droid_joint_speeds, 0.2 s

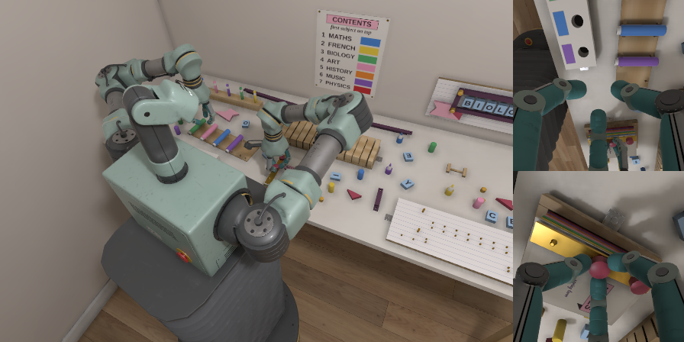R joints 99 5 -116 102 -108 75 -115, 418 32 72, 0 -1 -100, 99 14 0, 18, tips 0 -17 147, 16 9 147, -13 8 147. L joints 83 64 -68 129 -130 131 49, 369 303 215, 0 -1 -100, 85 52 0, 29, tips 0 23 147, 19 -11 147, -20 -11 147. Torso joints 368. Base. Camera -193 -453 996, 46 44 -77, 59 -80 -10

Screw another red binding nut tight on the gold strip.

[-0.04, 0.03, 0.05, 0.00, -0.05, 0.04, 0.46, 0.98, 0.000, 0.000, 0.000, 0.000, 0.000, 0.000, 0.000, 0.000, 0.000, 0.00, 0.00, 0.00, 0.00, 0.00, 0.00, 0.00, 0.79, 0.000, 0.000, 0.000, 0.000, 0.000, 0.000, 0.000, 0.000, 0.000, 0.000, 0.000, 0.000, 0.00]
